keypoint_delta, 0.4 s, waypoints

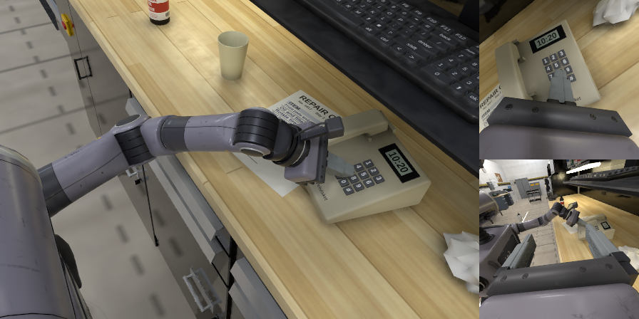R 223 360 110, -40 7 91, 91 -5 40, 94. L 217 542 502, 81 56 17, -12 44 -89, 0. Camera 617, 4 72 69, 100 -5 0

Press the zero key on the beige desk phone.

R500500500 L495496499500502496501498504
